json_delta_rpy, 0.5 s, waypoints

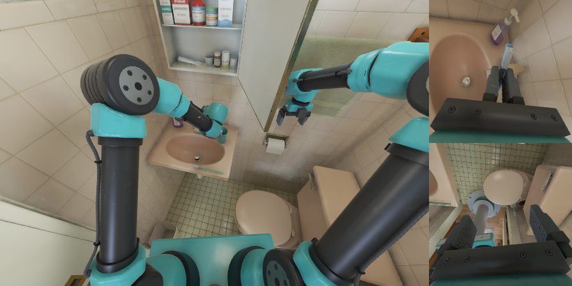R 553 -381 280, 0 0 -100, -1 -100 0, 94. L 677 63 224, 63 54 -56, 76 -56 32, 11. Camera 49 -4 711, 67 -3 -75, -5 -100 0

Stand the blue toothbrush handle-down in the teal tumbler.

{"right": {"position": {"x": 0.0, "y": -0.1, "z": 0.0}}, "left": {"position": {"x": -14.0, "y": -164.2, "z": 20.6}, "rotation": {"roll": 16.8, "pitch": -9.4, "yaw": -14.8}, "grip": 0.00}}
